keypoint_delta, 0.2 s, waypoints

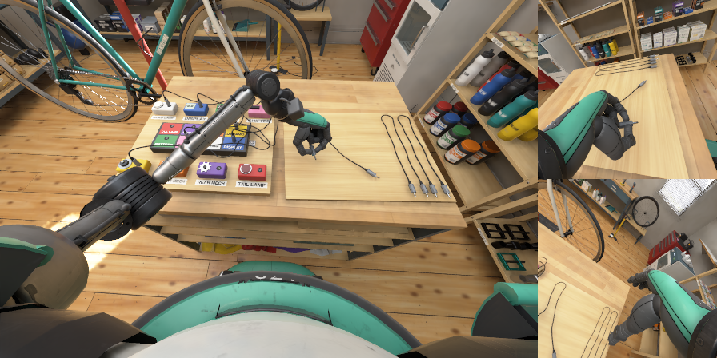R 327 42 434, 0 100 0, 5 0 100, 96, tips 15 -12 123, 21 106 124, 4 106 125, -13 107 122, -28 104 102. L 119 383 306, 16 94 -31, -92 3 -39, 1, tips 17 -35 107, 18 -56 109, 7 -44 66, -10 -41 59, -22 -41 53. Base. Head 3 53. Camera 468, -1 86 51, 100 1 0

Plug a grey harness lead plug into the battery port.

R500500500 L498539509509493486500494483t501496498i502505497m500500500r500500500l500500500 B500500500
